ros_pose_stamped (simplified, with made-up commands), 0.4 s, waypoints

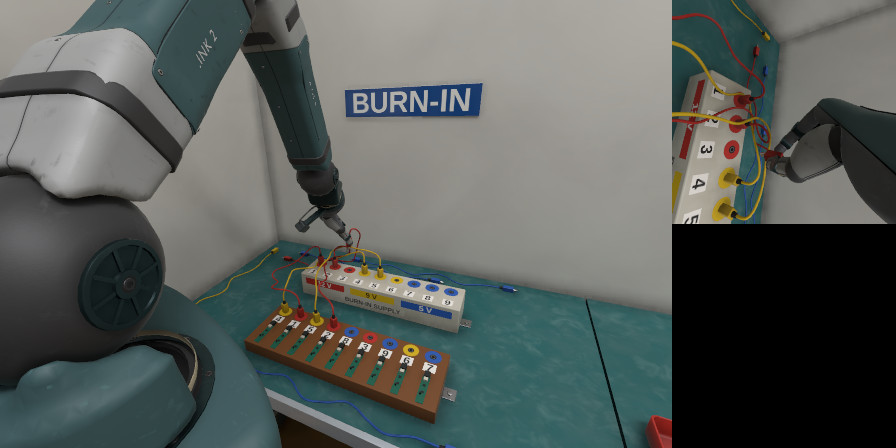R 593 275 154, 43 -27 -86, 42 91 -8, 0, tips 17 36 124, 16 58 126, 7 45 63. Base. Camera 62 -236 508, 64 66 -39, 70 -71 -6
pose: {position: {x: 0.5927, y: 0.2745, z: 0.1543}, orientation: {x: 0.197, y: 0.944, z: -0.092, w: 0.250}}
gripper: {position: 0.0005}
thumb: {thumb_x: 0.0170, thumb_y: 0.0360, thumb_z: 0.1243}
index: {index_x: 0.0159, index_y: 0.0579, index_z: 0.1262}
middle: {middle_x: 0.0067, middle_y: 0.0450, middle_z: 0.0625}
base: {forward: 0.0000, left: 0.0000, turn_left: 0.000}

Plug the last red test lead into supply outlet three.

pose: {position: {x: 0.5919, y: 0.2737, z: 0.1127}, orientation: {x: 0.196, y: 0.944, z: -0.091, w: 0.250}}
gripper: {position: 0.0000}
thumb: {thumb_x: 0.0173, thumb_y: 0.0475, thumb_z: 0.1208}
index: {index_x: 0.0178, index_y: 0.0452, index_z: 0.1225}
middle: {middle_x: 0.0066, middle_y: 0.0451, middle_z: 0.0631}
